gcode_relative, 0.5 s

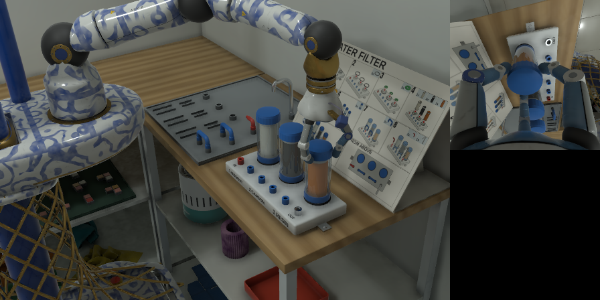R 467 -461 158, 0 0 -100, -79 62 0, 53, tips 0 -34 146, 29 17 146, -33 16 147. Base. Camera -135 -1278 782, 36 77 -52, 89 -45 -6

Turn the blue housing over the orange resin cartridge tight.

G91 G1 X0.0 Y0.0 Z0.0 A-0.1 B-0.2 C5.9 S57.9
M100 (thumb) 0.0 -16.7 4.2
M100 (index) 16.2 7.1 5.2
M100 (middle) -20.7 9.7 6.8
